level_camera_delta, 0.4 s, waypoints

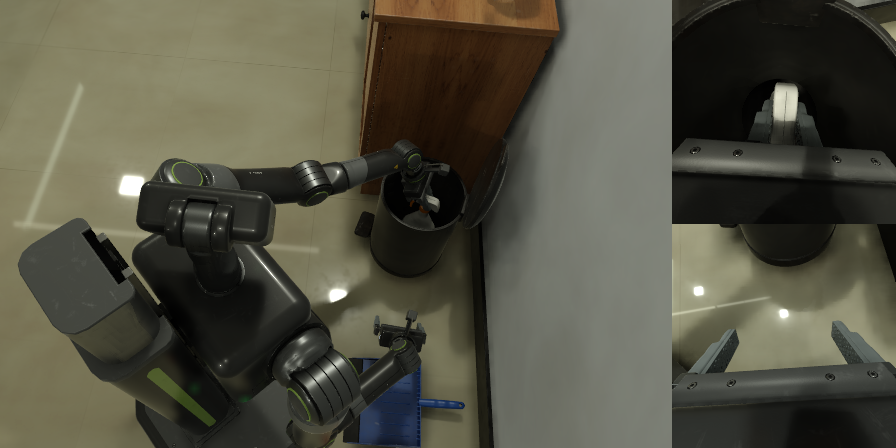R 236 1476 456, 6 76 64, 99 4 -15, 110. L 324 1345 781, 44 88 -17, -37 0 -93, 24. Camera 1649, 4 89 46, 100 -4 0

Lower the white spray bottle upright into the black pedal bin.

R500534500500500500500 L500531501500500500476
